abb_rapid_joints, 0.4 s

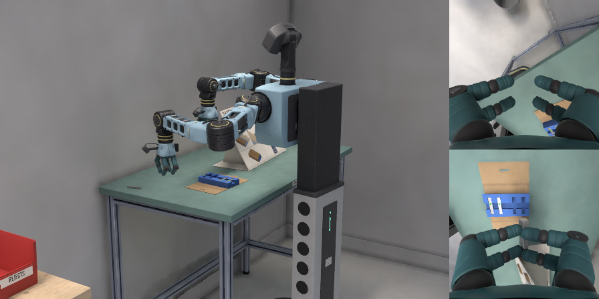R joints 98 -5 -88 84 -83 92 -95, 376 120 1056, 0 0 -100, 100 6 0, 0, tips 19 -10 111, 19 4 102, -19 4 102, -19 -10 111. L joints 107 117 -107 127 -97 93 -15, 283 462 979, 0 0 -100, 89 -45 0, 25, tips 19 21 109, 19 -21 108, -19 -21 109, -19 21 109. Torso joints 738. Base. Camera -1390 2080 1684, 63 -74 -25, -76 -65 -1
T_ROB_R: MoveAbsJ [97.7,-4.8,-88.2,83.6,-82.6,92.0,-94.6], vmax, fine, tool0;
T_ROB_R: g_MoveTo 0.0;
T_ROB_R: Set_thumb [18.6,-9.5,110.7];
T_ROB_R: Set_index [18.6,4.1,102.1];
T_ROB_R: Set_middle [-18.6,4.1,102.3];
T_ROB_R: Set_ring [-18.6,-9.7,110.6];
T_ROB_L: MoveAbsJ [106.6,116.7,-107.0,127.3,-97.1,92.6,-15.2], vmax, fine, tool0;
T_ROB_L: g_MoveTo 25.2;
T_ROB_L: Set_thumb [18.6,20.9,108.8];
T_ROB_L: Set_index [18.6,-20.5,108.5];
T_ROB_L: Set_middle [-18.6,-20.9,108.6];
T_ROB_L: Set_ring [-18.6,20.5,108.7];
Set_torso [737.7];
Set_base [0.0,0.0,0.0];

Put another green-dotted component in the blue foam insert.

T_ROB_R: MoveAbsJ [89.7,-6.1,-96.8,83.1,-89.7,83.4,-94.0], vmax, fine, tool0;
T_ROB_R: g_MoveTo 0.2;
T_ROB_R: Set_thumb [18.6,-0.6,102.7];
T_ROB_R: Set_index [18.6,2.3,105.4];
T_ROB_R: Set_middle [-18.6,2.3,105.6];
T_ROB_R: Set_ring [-18.6,3.3,97.6];
T_ROB_L: g_MoveTo 25.3;
T_ROB_L: Set_thumb [18.6,20.6,108.7];
T_ROB_L: Set_index [18.6,-20.5,108.3];
T_ROB_L: Set_middle [-18.6,-21.4,108.4];
T_ROB_L: Set_ring [-18.6,20.6,108.6];
